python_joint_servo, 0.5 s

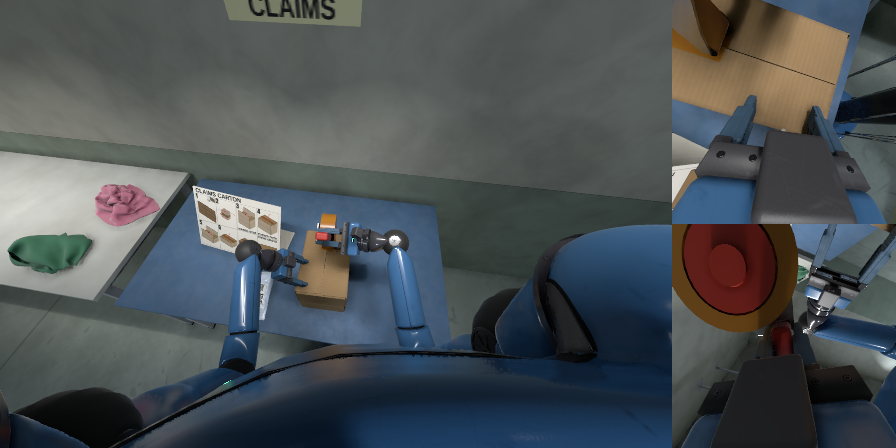R joints 5 -10 118 71 -75 83, 455 -43 382, 42 88 -22, -83 27 -49, 26. L joints -6 2 97 40 -99 -87, 420 36 211, -11 -62 -78, -98 18 0, 75. Torso joints 826. Base. Head -12 56. Camera 95 -15 981, 55 -12 -83, -21 -98 0
right.servo_j([0.086, -0.177, 2.064, 1.240, -1.315, 1.441])
right.gripper.move(0.026)
left.servo_j([-0.111, 0.035, 1.697, 0.693, -1.735, -1.520])
left.gripper.move(0.075)
torso.move(0.826)
base.move(0.000, 0.000, 0.000)
head.move(-0.209, 0.979)

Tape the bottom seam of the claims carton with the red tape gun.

right.servo_j([0.085, -0.167, 2.047, 1.239, -1.319, 1.462])
right.gripper.move(0.000)
left.servo_j([-0.136, 0.120, 1.567, 0.675, -1.668, -1.538])
torso.move(0.825)
base.move(-0.030, 0.011, 0.000)
